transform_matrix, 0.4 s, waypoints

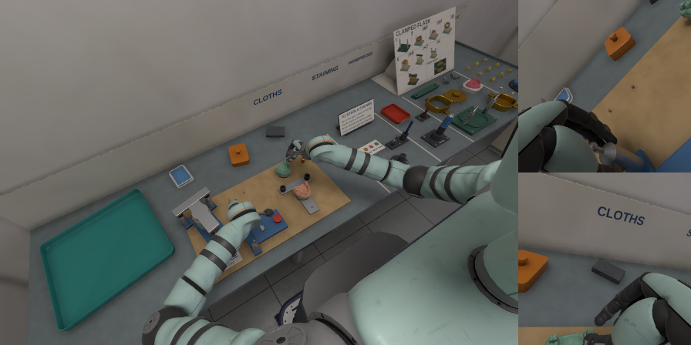R 550 -114 106, 25 40 -88, 86 -52 0, 5, tips 13 27 104, 13 52 105, 6 37 62. L 443 157 74, 0 0 -100, -100 -2 0, 20, tips 13 -24 104, 20 -56 105, 6 -58 105. Base. Camera 63 234 827, 54 -24 -80, -50 -86 -8
right matrix: 0.456 0.855 0.246 0.550 0.755 -0.518 0.403 -0.114 0.472 0.002 -0.882 0.106; gripper: 0.005; thumb: 0.013 0.027 0.104; index: 0.013 0.052 0.105; middle: 0.006 0.037 0.062
left matrix: 0.021 -1.000 -0.002 0.443 -1.000 -0.021 0.003 0.157 -0.003 0.002 -1.000 0.074; gripper: 0.020; thumb: 0.013 -0.024 0.104; index: 0.020 -0.056 0.105; middle: 0.006 -0.058 0.105
base: 0.000 0.000 0.000

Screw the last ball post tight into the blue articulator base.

right matrix: 0.456 0.855 0.246 0.550 0.755 -0.518 0.402 -0.115 0.471 0.003 -0.882 0.105; thumb: 0.012 0.027 0.104; index: 0.013 0.052 0.106
left matrix: 0.328 -0.945 0.002 0.443 -0.945 -0.328 0.018 0.157 -0.016 -0.008 -1.000 0.074; gripper: 0.003; thumb: 0.013 -0.034 0.103; index: 0.020 -0.052 0.104; middle: 0.005 -0.053 0.104
